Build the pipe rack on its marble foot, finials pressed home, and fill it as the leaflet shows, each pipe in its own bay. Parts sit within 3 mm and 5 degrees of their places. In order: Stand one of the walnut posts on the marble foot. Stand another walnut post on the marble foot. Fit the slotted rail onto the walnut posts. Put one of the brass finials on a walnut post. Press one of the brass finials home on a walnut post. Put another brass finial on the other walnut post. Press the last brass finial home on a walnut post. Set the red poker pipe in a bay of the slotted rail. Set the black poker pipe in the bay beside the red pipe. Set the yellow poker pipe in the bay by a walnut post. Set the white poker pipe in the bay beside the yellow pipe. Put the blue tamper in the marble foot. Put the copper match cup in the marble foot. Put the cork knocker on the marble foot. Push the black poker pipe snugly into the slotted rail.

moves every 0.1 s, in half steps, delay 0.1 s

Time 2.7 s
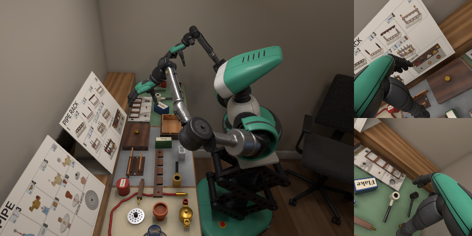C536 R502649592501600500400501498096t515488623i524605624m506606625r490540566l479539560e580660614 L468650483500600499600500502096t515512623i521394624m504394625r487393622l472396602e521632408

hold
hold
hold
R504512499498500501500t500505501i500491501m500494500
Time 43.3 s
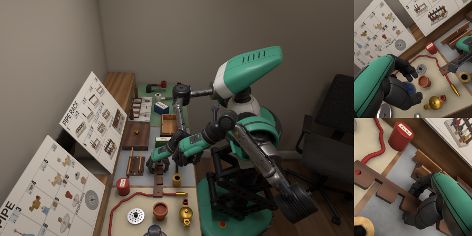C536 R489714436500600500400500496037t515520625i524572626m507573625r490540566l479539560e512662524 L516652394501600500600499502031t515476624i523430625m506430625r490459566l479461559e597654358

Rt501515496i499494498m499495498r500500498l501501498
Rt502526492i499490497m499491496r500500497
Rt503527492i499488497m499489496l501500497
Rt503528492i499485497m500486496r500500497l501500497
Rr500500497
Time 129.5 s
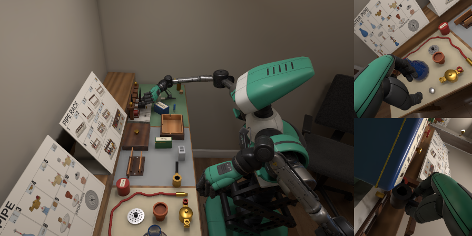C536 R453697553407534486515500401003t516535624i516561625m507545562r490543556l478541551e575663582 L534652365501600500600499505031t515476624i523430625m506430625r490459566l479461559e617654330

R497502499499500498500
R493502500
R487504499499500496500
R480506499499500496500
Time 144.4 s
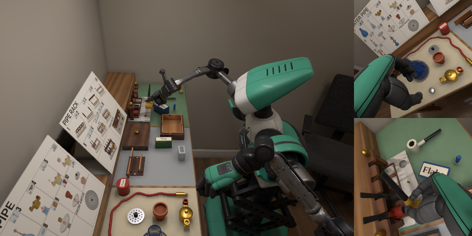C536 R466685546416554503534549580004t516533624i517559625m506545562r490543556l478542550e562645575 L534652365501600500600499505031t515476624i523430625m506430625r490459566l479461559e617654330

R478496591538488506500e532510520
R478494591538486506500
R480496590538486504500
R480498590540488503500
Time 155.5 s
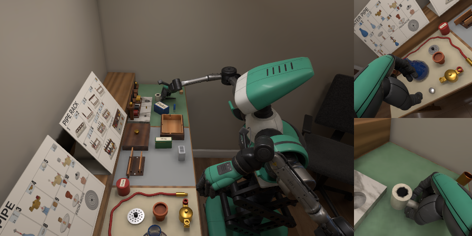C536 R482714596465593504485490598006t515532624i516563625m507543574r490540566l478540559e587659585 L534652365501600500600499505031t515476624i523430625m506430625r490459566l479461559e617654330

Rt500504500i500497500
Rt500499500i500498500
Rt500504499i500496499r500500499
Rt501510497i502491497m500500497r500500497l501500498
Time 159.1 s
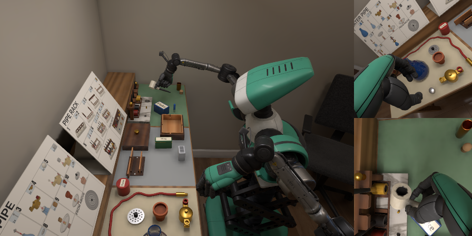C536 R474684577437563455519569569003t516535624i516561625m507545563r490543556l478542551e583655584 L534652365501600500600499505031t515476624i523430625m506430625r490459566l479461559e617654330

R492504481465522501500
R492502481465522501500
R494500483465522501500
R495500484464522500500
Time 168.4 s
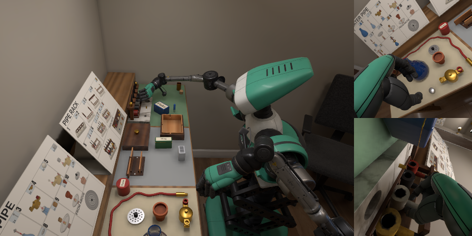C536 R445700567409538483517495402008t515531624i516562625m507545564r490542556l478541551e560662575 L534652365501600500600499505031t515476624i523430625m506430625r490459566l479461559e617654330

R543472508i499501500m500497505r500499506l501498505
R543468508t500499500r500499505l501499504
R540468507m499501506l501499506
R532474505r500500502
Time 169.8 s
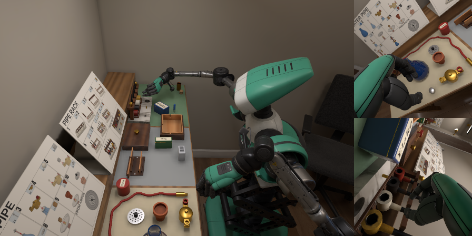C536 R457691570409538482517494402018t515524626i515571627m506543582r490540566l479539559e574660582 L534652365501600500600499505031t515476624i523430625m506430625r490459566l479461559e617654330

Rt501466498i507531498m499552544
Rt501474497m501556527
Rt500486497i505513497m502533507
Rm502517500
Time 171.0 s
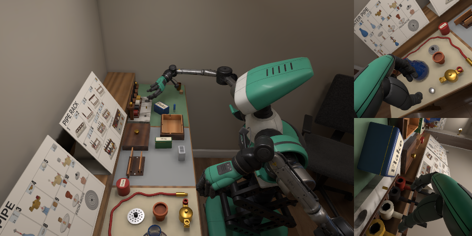C536 R468692568419556483518496402070t515504626i524587626m507590625r490540566l479539559e581658584 L534652365501600500600499505031t515476624i523430625m506430625r490459566l479461559e617654330

R569496486509496458500t500503498i500488500m500488500
R569496486509496458500t500508499i500488500m500488500
R569498486509496458500t500510500i500489500m500488500
R569498486509496458500t500512500i500494500m500494500
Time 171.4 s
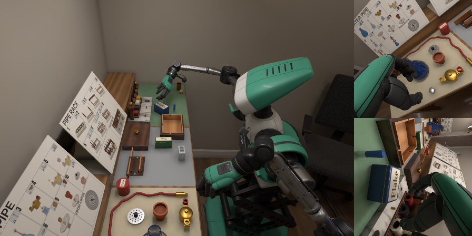C536 R482692566437577486519497402048t515511624i524572626m507575626r490540566l479539559e587658585 L534652365501600500600499505031t515476624i523430625m506430625r490459566l479461559e617654330

R569498486509496458500t500511500i500497500m500494500
R569498486509496458500t500511500
R567500485508496461500t500501499i500497499m500496499
R562500486508496464500t499500500i500499500m500499500
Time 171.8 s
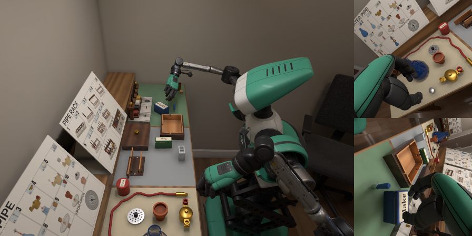C536 R497692563460591491520499402032t515522624i524569625m507569625r490540566l479539559e589658585 L534652365501600500600499505031t515476624i523430625m506430625r490459566l479461559e617654330

R549500487505496471500t500501500
R532500491504496481500t500507499i500498499m500498499r500500499l500500499
R514500496502498489500t500502500i500501500m500501500r500500501l501500500
Rt500502500i500501500m500501500
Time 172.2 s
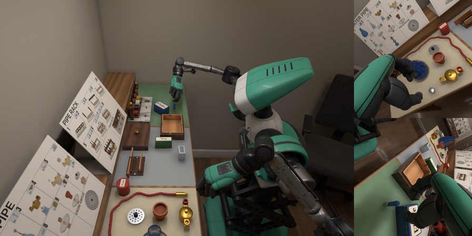C536 R505692562475597494522500402029t515525624i524568625m507568625r490540566l479539559e590658585 L534652365501600500600499505031t515476624i523430625m506430625r490459566l479461559e617654330

Rr500500501l500500501
hold
hold
R501508502
R501516502
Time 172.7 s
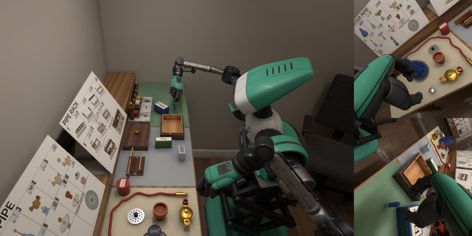C536 R505693562475597494522499402029t515525624i524569625m507569625r490540566l478539560e589658585 L534652365501600500600499505031t515476624i523430625m506430625r490459566l479461559e617654330

R502532503
R501542502
R501546502
R500540500
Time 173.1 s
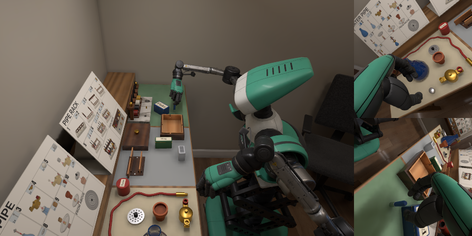C536 R505700562475597494522499402029t515525624i524569625m507569625r490540566l478539560e590659586 L534652365501600500600499505031t515476624i523430625m506430625r490459566l479461559e617654330

R500532500
R500522500
R500514500
R500508500
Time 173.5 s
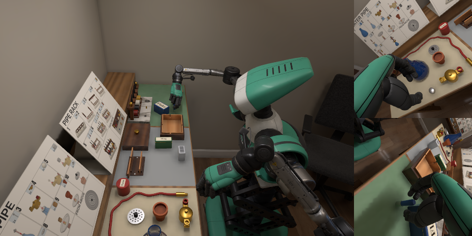C536 R505705562475597493522499402029t515525624i524569625m507569625r490540566l478539560e590659586 L534652365501600500600499505031t515476624i523430625m506430625r490459566l479461559e617654330

hold
hold
Rt500502500i500498500m500497500
Rt500504500i500496500m500495500
Rt500504500i500496500
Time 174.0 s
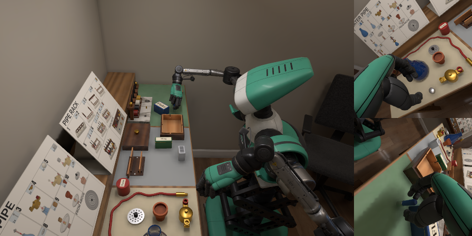C536 R505706562475597494522499402025t515527624i524567625m507567625r490540566l478539560e590659586 L534652365501600500600499505031t515476624i523430625m506430625r490459566l479461559e617654330

Rt500504500i500496500m500495500
Rt500504500i500496500m500495500
Ri500495500m500495500
Rt500503500i500495500m500495500
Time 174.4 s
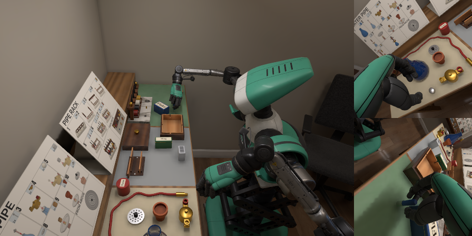C536 R505706562475597494522499402015t515531624i524562625m507561625r490540566l478539560e590659586 L534652365501600500600499505031t515476624i523430625m506430625r490459566l479461559e617654330

Rt500503500i500495500m500495500
Rt500504500i500495500m500495500
Rt500504500i500495500m500495500
Rt500499500i500499500m500497500
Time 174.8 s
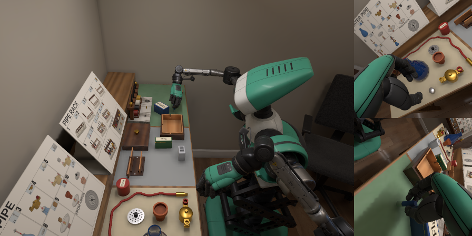C536 R505706562475597494522499402008t515533625i524557626m507555626r490540566l478539560e590659586 L534652365501600500600499505031t515476624i523430625m506430625r490459566l479461559e617654330

Rt500504499i499498499m499498499r500500499l500500499
Rt501509497i499497498m499497498r500500497l500500498
Rt501512496i499496498l501500497
Rt500508498i500497499r500500497
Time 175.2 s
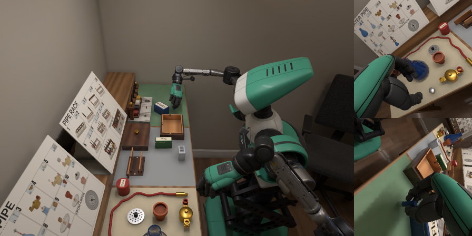C536 R505706562475597494522499402005t516535624i524556625m506555626r490540564l479539557e590659586 L534652365501600500600499505031t515476624i523430625m506430625r490459566l479461559e617654330

Rt500507498i499496499m500496498r500500497l501501497
Ri499495499r500500497
Rt500508498r500500497l500500498
Rr500500497l500500498
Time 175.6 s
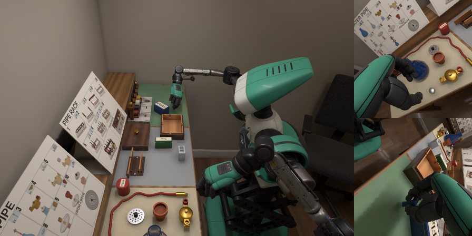C536 R505706562475597494522499402005t516535624i524556626m506555625r490540561l479540555e590659586 L534652365501600500600499505031t515476624i523430625m506430625r490459566l479461559e617654330

Rm500495498l500500498
R500496500r500501497l500501498
R500488500t500509497i499495498l500501498
R497468499500504500500
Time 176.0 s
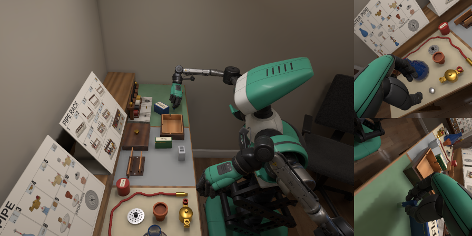C536 R505705562475597494522499402005t515535624i524556626m506555626r490541557l479541552e590659586 L534652365501600500600499505031t515476624i523430625m506430625r490459566l479461559e617654330

R492444495500508500500r499501499l500501499
R486422490500516500500l500501499
R476408485500526500500
R462408479500534500500t500510497m500495497r500502499
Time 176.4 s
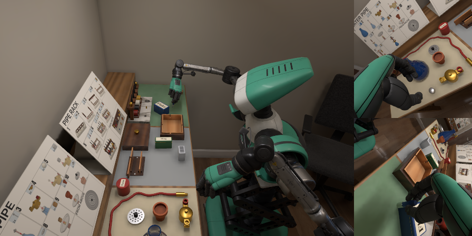C536 R502691561474597497511499401005t515535624i524556625m506555626r490541557l478542551e589658585 L534652365501600500600499505031t515476624i523430625m506430625r490459566l479461559e617654330

R448420472500538500500
R431446464497538499500
R416472455497538499500i499495498
R403490451500538500500
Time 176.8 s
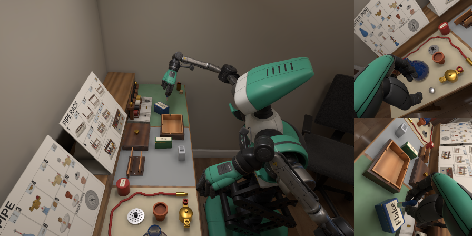C536 R489680554475597503485499401005t515535624i524556625m507555625r490543556l478542551e581655584 L534652365501600500600499505031t515476624i523430625m506430625r490459566l479461559e617654330

R400498448501538502500
R403508451501538502500e440486477
R414526456501540502500e451486480
R429550465501538502500
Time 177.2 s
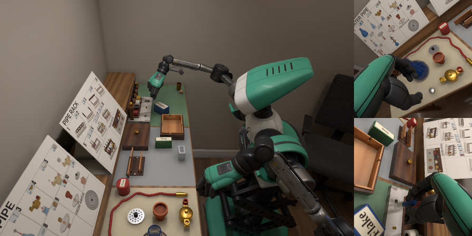C536 R470681544477597510460500409005t515535624i524555625m507555625r490543556l478542551e568652579 L534652365501600500600499505031t515476624i523430625m506430625r490459566l479461559e617654330

R446576473499536503500
R462578482499530503500
R479562490501524502500
R490536495501514502500
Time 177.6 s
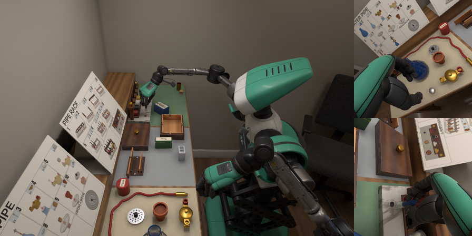C536 R462696540479597515440500420005t515535624i524555625m507555625r490543556l478542551e564654577 L534652365501600500600499505031t515476624i523430625m506430625r490459566l479461559e616655330

R496516498
hold
hold
hold
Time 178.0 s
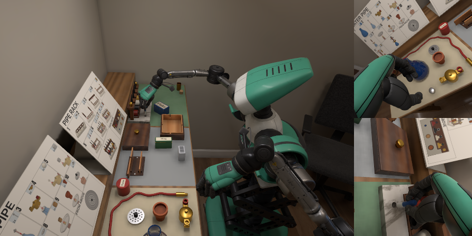C536 R461697540479597515439499421005t515535624i524555625m507555625r490543556l478542551e564655577 L534652365501600500600499505031t515476624i523430625m506430625r490459566l479461559e616654330

hold
R500502500499500498500
hold
R500506500498500497500
R500508500497500495500
R500510500
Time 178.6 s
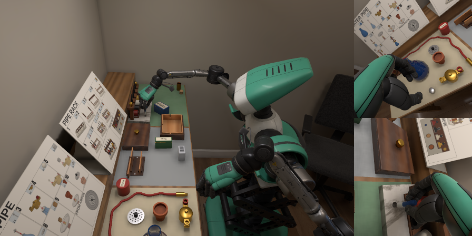C536 R461698540481597514439499421005t515535624i524555625m507555625r490543556l478542551e563655577 L534652365501600500600499505031t515476624i523430625m506430625r490459566l479461559e616654330

R498510501
R498510501499500498500
R500512500
R500512500
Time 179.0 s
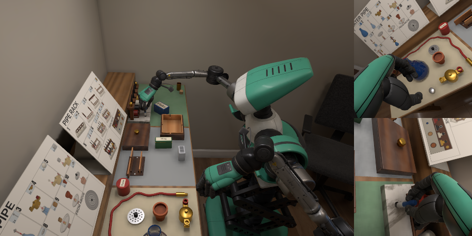C536 R461700540483598513439500421005t515535624i524555625m507555625r490543556l478542551e563656577 L534652365501600500600499505031t515476624i523430625m506430625r490459566l479461559e616654330

R503512501
R501510502
R500510500
R500510500
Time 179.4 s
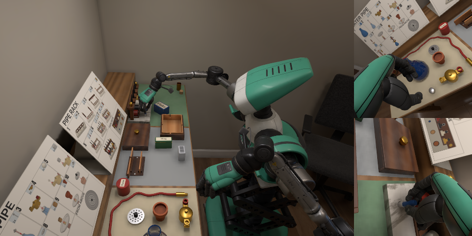C536 R461703540483598513439500421005t515535624i524555625m507555625r490543556l478542551e563656577 L534652365501600500600499505031t515476624i523430625m506430625r490459566l479461559e616654330

R500510500
R500510500
R500510500
R500508500
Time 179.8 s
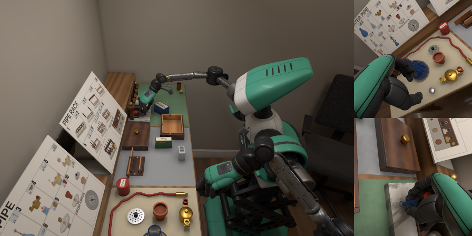C536 R461705540483598513439500421005t515535624i524555625m507555625r490543556l478542551e563657577 L534652365501600500600499505031t515476624i523430625m506430625r490459566l479461559e616654330

R500504500
R501504502
hold
R500500500
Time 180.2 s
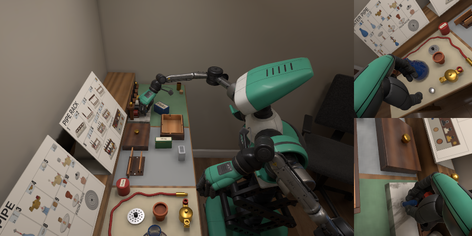C536 R461705540482598513439499421005t515535624i524555625m507555625r490543556l478542551e563657577 L534652365501600500600499505031t515476624i523430625m506430625r490459566l479461559e616654330

hold
hold
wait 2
Rt501511497
R501500502t501506498i499497499m499497499
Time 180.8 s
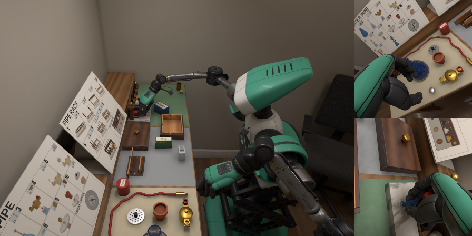C536 R461705540483598513439500421005t515535624i524555625m507555625r490543556l478542551e563657577 L534652365501600500600499505031t515476624i523430625m506430625r490459566l479461559e616654330

Rt500501500i500499500m500499500
Rt500499500i500501500m500501500
Rt500498500i500501500m501502500
Rt500498500i500502500m500502500
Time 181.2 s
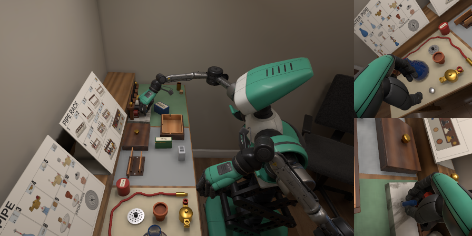C536 R461705540483598513439500421008t515534624i524557625m507556625r490543556l478542551e563657577 L534652365501600500600499505031t515476624i523430625m506430625r490459566l479461559e616654330

Rt500497500i500503500m500503500
Rt500494500i500509500m500510500r500499502l500499501
Rt500496500m500508500r500498506l501498505
Rt500497500i500505500r500499505l500498504
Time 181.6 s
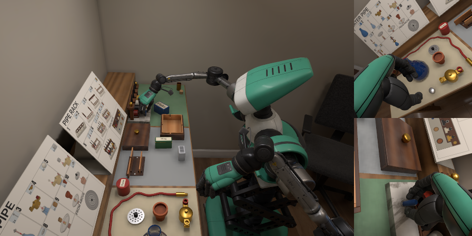C536 R461705540483598513439500421021t515529624i524564625m507564625r490542558l478541552e563657577 L534652365501600500600499505031t515476624i523430625m506430625r490459566l479461559e616654330

Rr500499503l501498504
R500496500r500500502l501498503
R500488500r500500502l501499503
R502472499r500500502
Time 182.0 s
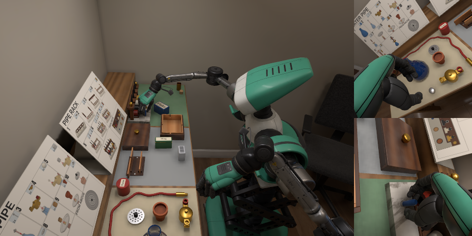C536 R461704540483598513439499421023t515528624i524566625m507566626r490541563l479538558e563657577 L534652365501600500600499505031t515476624i523430625m506430625r490459566l479461559e616654330

R503454501r500500502
R509446513500504500500t500495500i499505500m500505500r500500502l500500501
R519450533500510500500t500490500i499511500m500511500r500500502l500500501
R533466557501516502500t500489500i500511500m500511500
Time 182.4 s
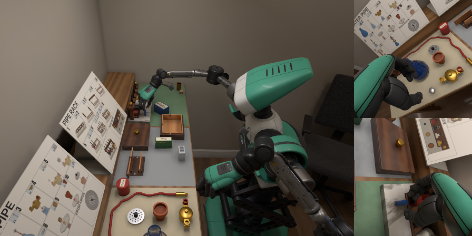C536 R463695543483598513437500423032t515523624i524570625m507570626r490541565l479538559e565655578 L534652365501600500600499505031t515476624i523430625m506430625r490459566l479461559e616654330

R544482579501520502500i500507500r500499501
R551494593500524500500
R553500597500526500500
R553500597500526500500
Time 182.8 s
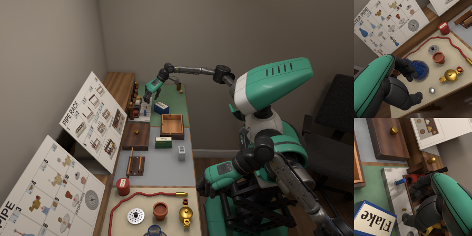C536 R472693560484597516425499434046t515516624i524577625m507578626r490540566l479539559e578656583 L534652365501600500600499505031t515476624i523430625m506430625r490459566l479461559e616654330

R552502595502524499500
R552500595502524499500
R553500597502526499500
R553500597501526502500
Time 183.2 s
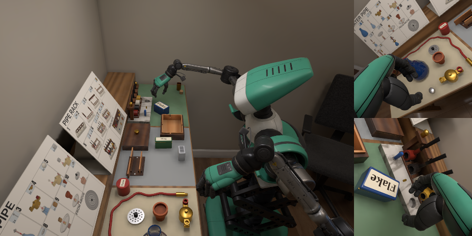C536 R483693582488597520414499449047t515516624i524577625m507578626r490540566l479539559e590658586 L534652365501600500600499505031t515476624i523430625m506430625r490459566l479461559e616654330

R553500597503526501500
R552500595502524499500e547510503
R552500595502524499500e542512502
R553500597502526499500e536514500
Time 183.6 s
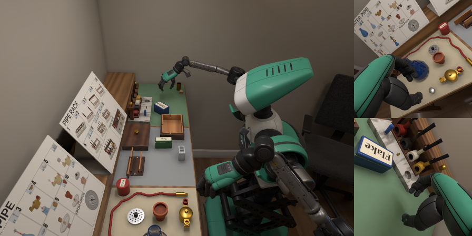C536 R492693599490597522407499463047t515516624i524577625m507578626r490540566l479539559e600660586 L534652365501600500600499505031t515476624i523430625m506430625r490459566l479461559e616655330

R553500597502526499500
R554500594502526499500
R554500594500524500500
R552500595501524502500
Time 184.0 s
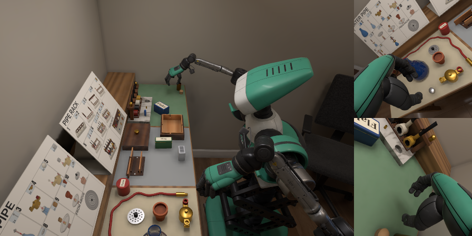C536 R503693618495597524402500480047t515516624i524577625m507578626r490540566l479539559e606661586 L534652365501600500600499505031t515476624i523430625m506430625r490459566l479461559e616654330

R550500591503524501500
R544500579502522499500
R532500556502516499500
R517500534502510499500
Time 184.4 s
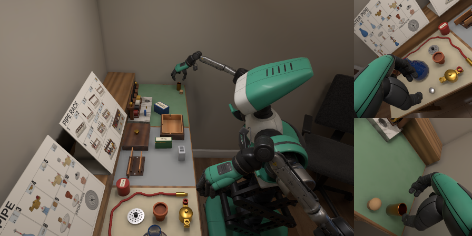C536 R512693634498597525400500494047t515516624i524577625m507578626r490540566l479539559e608661585 L534652365501600500600499505031t515476624i523430625m506430625r490459566l479461559e616654330

R507500514
R502498503
hold
hold
R497506499e500508500
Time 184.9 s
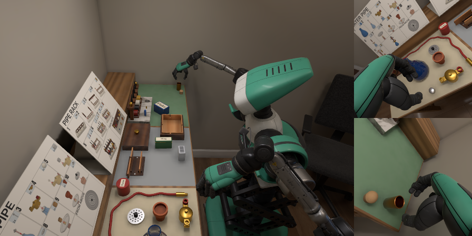C536 R513693636499597526400500496047t515516624i524577625m507578626r490540566l479539559e608661585 L534652365501600500600499505031t515476624i523430625m506430625r490459566l479461559e616654330

R494516499
R493530500
R493542500
R496544501
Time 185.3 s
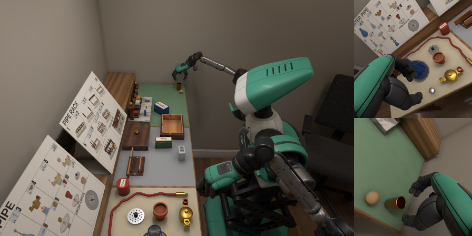C536 R511698636499597526400500496047t515516624i524577625m507578626r490540566l479539559e608662585 L534652365501600500600499505031t515476624i523430625m506430625r490459566l479461559e617654330

R497540499
R500530500
R500522500
R500514500
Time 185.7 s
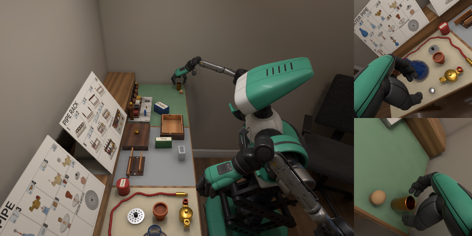C536 R511705636499597526400500496047t515516624i524577625m507578626r490540566l479539559e608662585 L534652365501600500600499505031t515476624i523430625m506430625r490459566l479461559e617654330

R500510500
hold
hold
hold
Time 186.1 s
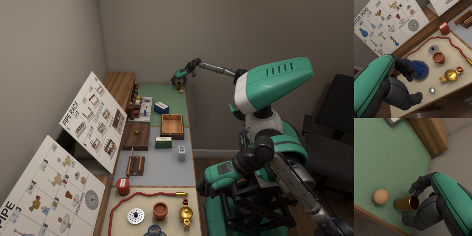C536 R511707636499597526400500496047t515516624i524577625m507578626r490540566l479539559e608662585 L534652365501600500600499505031t515476624i523430625m506430625r490459566l479461559e617654330

Rt500506500i500494500m499494500
Rt500512500i500489500m499488500
Rt500512500i500488500m500487500
Rt500511500i500489500m500489500
Rt500499500i500499500m500499500
